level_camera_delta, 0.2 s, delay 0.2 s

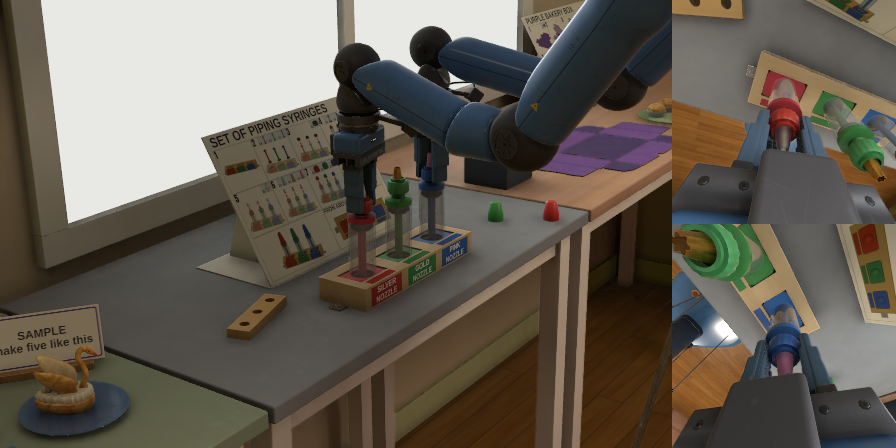R 154 533 1813, 0 100 -1, -55 0 83, 35. L 24 529 1643, 0 100 0, 46 0 89, 34. Base. Camera 1554, -1 33 95, 100 3 0

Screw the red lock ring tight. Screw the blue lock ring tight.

R500500500501609499490 L499500500500603501491 B500500500
